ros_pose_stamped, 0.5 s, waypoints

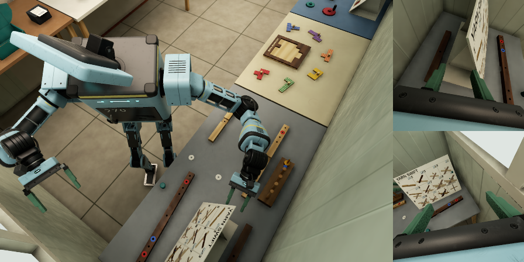R 534 -123 433, 63 53 -57, 64 -77 0, 110. L 507 468 195, 68 -37 -64, -48 -88 1, 52. Base. Camera 769 350 1240, -50 -3 -86, 0 100 -4
right_pose: {position: {x: 0.5344, y: -0.1229, z: 0.4334}, orientation: {x: -0.833, y: -0.301, z: -0.436, w: 0.159}}
right_gripper: {position: 0.1100}
left_pose: {position: {x: 0.5072, y: 0.4679, z: 0.1952}, orientation: {x: 0.877, y: -0.221, z: 0.413, w: 0.109}}
left_gripper: {position: 0.0522}
base: {forward: 0.0000, left: 0.0000, turn_left: 0.000}

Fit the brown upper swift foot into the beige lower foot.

right_pose: {position: {x: 0.5343, y: -0.1229, z: 0.4334}, orientation: {x: -0.833, y: -0.301, z: -0.436, w: 0.159}}
left_pose: {position: {x: 0.5071, y: 0.4680, z: 0.1952}, orientation: {x: 0.877, y: -0.221, z: 0.413, w: 0.109}}
base: {forward: 0.0022, left: 0.0044, turn_left: -0.033}
